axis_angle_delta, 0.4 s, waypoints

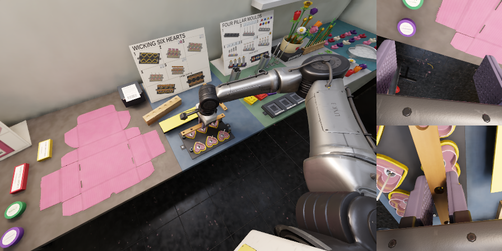R 452 -318 851, 0 0 -100, 98 -17 0, 19. L 620 407 1043, 0 0 -100, 0 -100 0, 94. Camera 215 -42 1399, 42 -32 -85, -61 -79 0

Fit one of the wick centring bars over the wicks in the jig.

right position: 0.1 0.0 -2.1; rotation: -0.13 -0.55 -0.82 0.1; gripper: 0.9
left position: 0.0 0.0 0.0
